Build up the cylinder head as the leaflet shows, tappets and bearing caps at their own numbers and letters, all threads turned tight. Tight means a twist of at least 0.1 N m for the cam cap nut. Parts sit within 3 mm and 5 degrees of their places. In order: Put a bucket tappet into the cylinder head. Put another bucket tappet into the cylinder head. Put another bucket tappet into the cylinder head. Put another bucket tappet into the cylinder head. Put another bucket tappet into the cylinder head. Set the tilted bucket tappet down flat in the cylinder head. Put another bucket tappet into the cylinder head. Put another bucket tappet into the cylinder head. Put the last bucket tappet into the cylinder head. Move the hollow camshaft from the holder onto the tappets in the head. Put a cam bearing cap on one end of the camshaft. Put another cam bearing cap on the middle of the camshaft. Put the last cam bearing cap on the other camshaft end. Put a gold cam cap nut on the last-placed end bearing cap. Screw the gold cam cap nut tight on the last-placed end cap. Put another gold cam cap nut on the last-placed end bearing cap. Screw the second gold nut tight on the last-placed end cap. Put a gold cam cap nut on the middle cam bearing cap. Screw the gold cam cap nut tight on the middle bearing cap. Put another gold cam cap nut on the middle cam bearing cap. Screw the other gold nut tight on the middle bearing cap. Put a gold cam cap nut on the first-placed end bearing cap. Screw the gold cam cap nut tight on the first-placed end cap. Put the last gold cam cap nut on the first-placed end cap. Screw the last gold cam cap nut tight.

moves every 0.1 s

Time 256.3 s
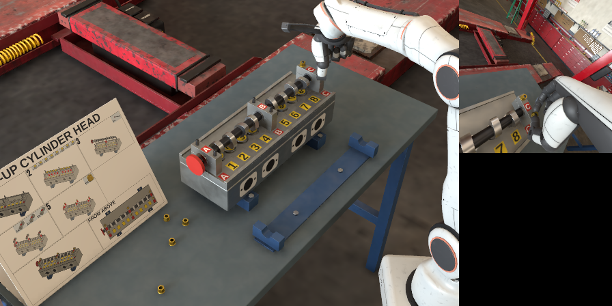C542 R567743596500600500521500598001t522549655i527578657m509563599r486559588l470558579e609656472

Rt503499499i499501499
Rt502496499i499504499
Rt501495500i499505500
Rt497497500i502503500
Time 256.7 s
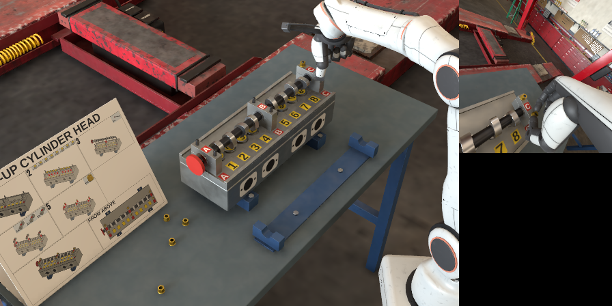C542 R567743596500600500521500598005t526546654i526581656m509563599r486559588l470558579e609656472

Rt491500500i507500500
Rt487504500i511497500
Rt488506500i510495500
Rt494506500i505494500
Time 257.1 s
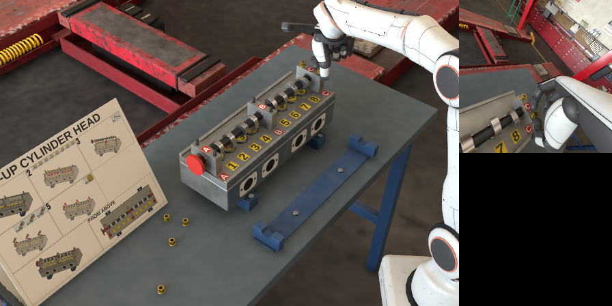C542 R567743596500600500521500598003t512548655i537580657m509563599r486559588l470558579e609656472

Rt501507499i499493498
Rt506508498i495492497
Rt507508498i495492497
Rt507505499i496495498
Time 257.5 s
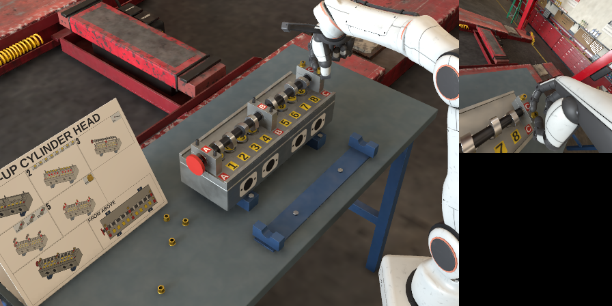C542 R567743596500600500521500598000t512553655i537575657m509563599r486559588l470558579e609656472

Rt508505498i496495497
Rt508505497i495495496
R500501499t509505497i495495496
Rt509505496i495495496
